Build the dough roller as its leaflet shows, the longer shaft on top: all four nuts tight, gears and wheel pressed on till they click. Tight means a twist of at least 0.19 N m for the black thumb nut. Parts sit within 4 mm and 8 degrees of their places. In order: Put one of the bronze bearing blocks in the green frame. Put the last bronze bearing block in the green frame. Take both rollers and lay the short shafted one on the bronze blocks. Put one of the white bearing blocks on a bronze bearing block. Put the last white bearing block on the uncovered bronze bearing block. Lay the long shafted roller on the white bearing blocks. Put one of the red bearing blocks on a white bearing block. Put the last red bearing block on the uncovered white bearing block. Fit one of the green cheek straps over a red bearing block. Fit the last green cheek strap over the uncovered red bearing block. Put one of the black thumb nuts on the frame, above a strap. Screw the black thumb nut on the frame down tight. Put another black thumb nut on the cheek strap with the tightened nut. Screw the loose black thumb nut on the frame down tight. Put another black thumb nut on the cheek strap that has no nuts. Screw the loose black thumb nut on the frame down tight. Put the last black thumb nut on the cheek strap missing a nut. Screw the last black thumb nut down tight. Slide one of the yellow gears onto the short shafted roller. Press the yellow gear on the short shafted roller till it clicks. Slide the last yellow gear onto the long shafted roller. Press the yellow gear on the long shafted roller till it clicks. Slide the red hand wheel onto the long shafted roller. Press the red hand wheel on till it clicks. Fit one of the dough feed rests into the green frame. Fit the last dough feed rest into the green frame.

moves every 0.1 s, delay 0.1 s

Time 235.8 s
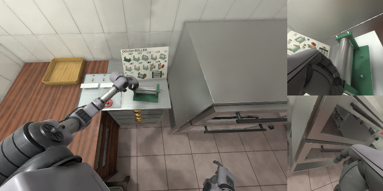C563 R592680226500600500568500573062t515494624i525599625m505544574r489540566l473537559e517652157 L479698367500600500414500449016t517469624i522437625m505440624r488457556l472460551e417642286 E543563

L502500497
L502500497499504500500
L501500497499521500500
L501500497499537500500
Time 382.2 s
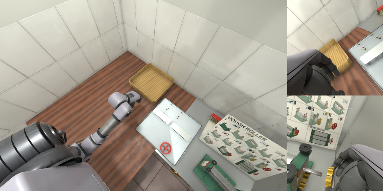C563 R651707181483596521586505551036t514520624i523575625m505567625r488541561l473538555e569625134 L489681331500600500432500427033t515477624i523429626m505429626r489460566l473463559e424653252 E543563

R498501503511501509500m500499500l500501498
R497500504507500506500t502505499i500495499r500500499
R497500504r500500501l500500501
R497501503501500501500t502504500m500501501r500499502
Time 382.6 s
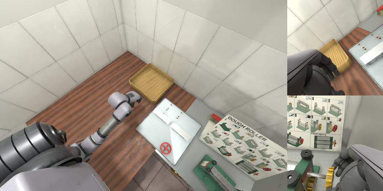C563 R650707183472589536586507551035t514521624i523575625m505566624r488542558l472540553e573624138 L489681331500600500432500427033t515477624i523429626m505429626r489460566l473463559e425653252 E543563

R498500502t501504500i500495500r500499502l500499502
R499500501t500503500r500499502l500499502
Ri500496500m500501500r500500502l500499502
Rr500500503
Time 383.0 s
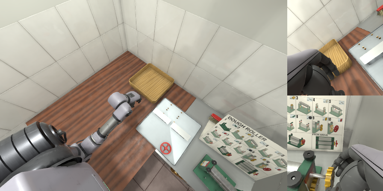C563 R649708184471588537586507551036t514520625i523575626m505567625r488541560l473539555e573625138 L489681331500600500432500427033t515477624i523429626m505429626r489460566l473463559e425653252 E543563

Rl500500502
R500500500t501503500
R501500499r500499501
R502500497
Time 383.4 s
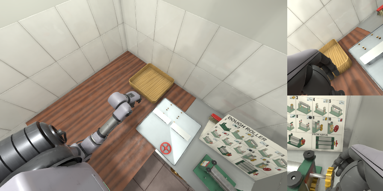C563 R649708184471588537586507551036t514520625i523575626m505567625r489541563l473538557e573625138 L489681331500600500432500427033t515477624i523429626m505429626r489460566l473463559e425653252 E543563

R503500496r500500501
R504499496r500500501
hold
R501500499
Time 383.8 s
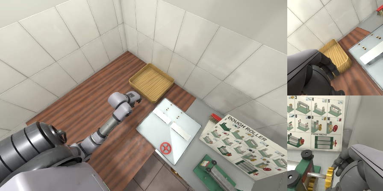C563 R650708183471588537586507551037t514519625i523574626m505567625r489540564l473538557e574624139 L489681331500600500432500427033t515477624i523429626m505429626r489460566l473463559e425653252 E543563

Rl500499501
hold
hold
R500500500502500502500
R500501500504499504500
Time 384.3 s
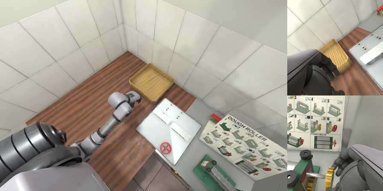C563 R650708182471588537586507551037t514519625i523574626m505567625r489540564l473537558e574624139 L489681331500600500432500427033t515477624i523429626m505429626r489460566l473463559e425653252 E543563

R500501500505499504500
R498500501506499504500
R497500502
R497500504
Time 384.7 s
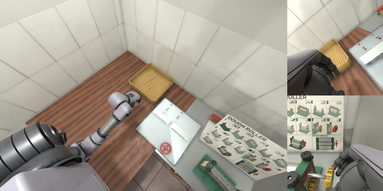C563 R650708183465584543585508553037t514519625i523574626m505567625r489540564l473537558e578624143 L488681331500600500432500427033t515477624i523429626m505429626r489460566l473463559e425653252 E543563

R498501503500500501500
R499500502
R499500502
hold
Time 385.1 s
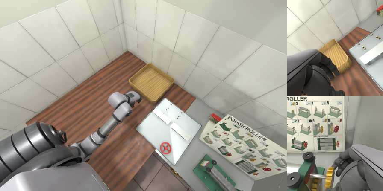C563 R649708184464583543584509553037t514519625i523574626m505567625r489540564l473537558e577624144 L489681331500600500432500427033t515477624i523429626m505429626r489460566l473463559e424653252 E543563

hold
R497501504
R494501507
R490501511
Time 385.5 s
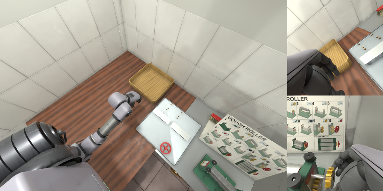C563 R648708185464583543584509553037t513519625i523574626m505568625r489540564l473537558e577625143 L489681331500600500432500427033t515477624i523429626m505429626r489460566l473463559e424653252 E543563

R488500514
R489501512t501501500i500499500m500504500r500500502l500500501
R492500508i500501500
R496500503m500502499
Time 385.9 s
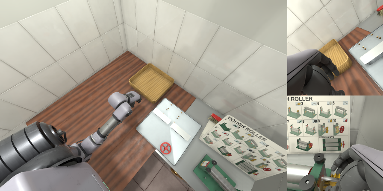C563 R644708190464583543584509553034t515522625i523571625m505572626r489540565l473537559e573626140 L489681331500600500432500427033t515477624i523429626m505429626r489460566l473463559e424653252 E543563

hold
hold
Rm500499500
hold
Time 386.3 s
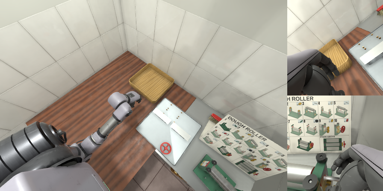C563 R643708190464583543584509553035t515522625i523572625m505573625r489540566l473537559e572626139 L489681331500600500432500427033t515477624i523429626m505429626r489460566l473463559e425653252 E543563

R501500500
hold
R501500500
hold
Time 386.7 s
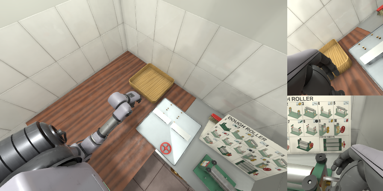C563 R644708190464583543584509553035t515522625i523572625m505572625r489540566l473537559e573626139 L489681331500600500432500427033t515477624i523429626m505429626r489460566l473463559e424653252 E543563

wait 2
Rt500497500i500503500m500503500
Rt500493500i501506500m500507500
Rt500490500i501509500m500509500
Rm500507500
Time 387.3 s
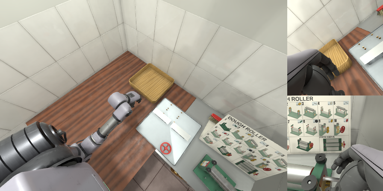C563 R644708190464583543584509553043t515518625i523576625m505576625r489540566l473537559e573626139 L489681331500600500432500427033t515477624i523429626m505429626r489460566l473463559e425653252 E543563

hold
hold
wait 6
R501500498
R504500495
